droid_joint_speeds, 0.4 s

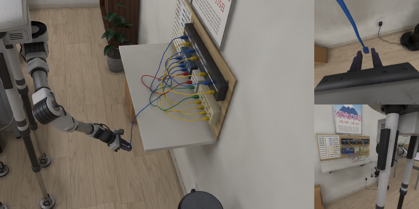R joints 90 83 -145 106 -26 -26 -66, 627 -271 572, 72 -6 -69, -8 -100 0, 27. Torso joints 598. Base. Camera 340 -1372 1988, 26 68 -69, 95 -29 8

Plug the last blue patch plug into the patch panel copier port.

[0.00, -0.01, 0.00, -0.01, 0.00, 0.00, 0.00, 1.00, 0.000, 0.000, 0.000, 0.000]
